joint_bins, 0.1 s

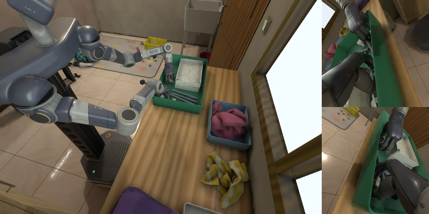R joints -10 74 -93 62 74 -43 5, 465 221 27, 1 0 -100, 34 94 0, 43, tips 15 17 125, 23 76 126, 7 76 125, -10 40 59, -22 39 53. L joints 58 55 -46 55 74 -99 -102, 500 411 27, 14 2 -99, -12 99 0, 44, tips 15 -17 124, 24 -77 125, 6 -75 125, -10 -41 59, -22 -40 54. Torso joints 573. Base. Camera 547 -509 788, -7 64 -76, 99 12 1

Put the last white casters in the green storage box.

129 128 128 129 128 128 128 118 128 128 128 128 128 128 128 128 128 128 128 128 128 128 128 128 128 128 128 128 128 129 118 128 128 128 128 129 128 128 128 128 128 127 129 128 128 129 128 128 128 128
